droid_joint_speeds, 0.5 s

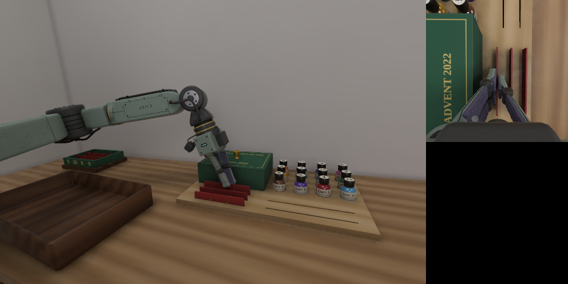R joints -16 94 83 94 -100 -77 17, 676 -363 49, -4 -34 -94, -99 10 0, 2. Torso joints 611. Base. Camera 143 -510 293, 92 31 -23, 31 -95 -6

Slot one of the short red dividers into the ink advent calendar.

[-0.22, 0.15, -0.23, 0.01, -0.21, -0.22, 0.11, 1.00, 0.004, 0.000, 0.000, 0.000]
